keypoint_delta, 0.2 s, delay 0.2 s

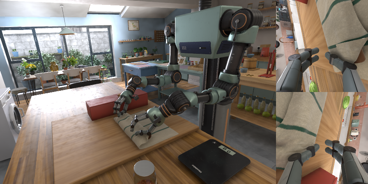R -137 382 797, -43 56 -71, -29 -83 -48, 14, tips 0 -15 146, 12 16 146, -12 15 147. L -35 385 612, -83 56 2, 56 83 -1, 15, tips 0 16 145, 12 -16 147, -12 -16 147. Base. Camera 463, -2 31 95, 100 6 0

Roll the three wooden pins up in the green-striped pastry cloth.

R561500537509505498508498493t500498500i500501500m500500500 L564500529503503510498496512t500501500m500499500 B500500500
